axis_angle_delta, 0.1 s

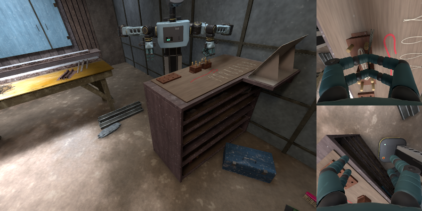R 399 -215 1028, 0 0 -100, -100 0 0, 89, tips 18 -53 131, 19 53 131, -19 53 131, -19 -53 131. L 388 288 992, 0 1 -100, 89 46 0, 0, tips 19 3 110, 19 -7 110, -19 -5 110, -19 5 110. Base. Camera 1682 -66 1403, -82 -8 -57, -4 100 -8

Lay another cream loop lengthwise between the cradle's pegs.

right position: 0.0 0.0 0.0; rotation: 0.98 0.17 -0.04 0.1; gripper: 9.0; thumb: 0.0 0.0 0.0; index: 0.0 0.0 0.0; middle: 0.0 0.0 0.0; ring: 0.0 0.0 0.0
left position: 1.0 -5.4 -0.8; rotation: -0.06 -0.03 1.00 7.5; gripper: 0.0; thumb: 0.0 -1.5 -1.4; index: 0.0 2.1 -2.3; middle: 0.0 2.1 -2.3; ring: 0.0 -2.1 -2.3
base: 0.0 0.0 0.0
